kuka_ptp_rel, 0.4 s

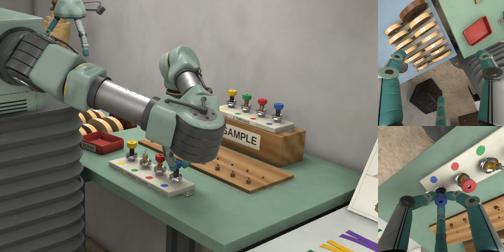R joints 53 64 -48 134 -146 134 165, 347 -310 68, 0 0 -100, 88 47 0, 22, tips 0 -19 147, 16 10 147, -16 10 146. L joints 121 51 -95 120 -104 119 -60, 382 231 260, 0 0 -100, 0 -100 0, 142, tips 0 82 147, 71 -41 147, -71 -41 147. Torso joints 300. Base. Camera -494 -1268 559, 64 70 -30, 75 -66 4

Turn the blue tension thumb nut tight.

R: PTP_REL {A1 7.41, A2 1.93, A3 -9.64, A4 -0.09, A5 5.32, A6 -7.15, A7 -42.37}
R: GRIP(34.4)
R: SET_thumb({thumb_x 0.0, thumb_y -6.6, thumb_z -0.1})
R: SET_index({index_x 5.9, index_y 3.3, index_z -0.2})
R: SET_middle({middle_x -3.9, middle_y 2.7, middle_z 0.2})
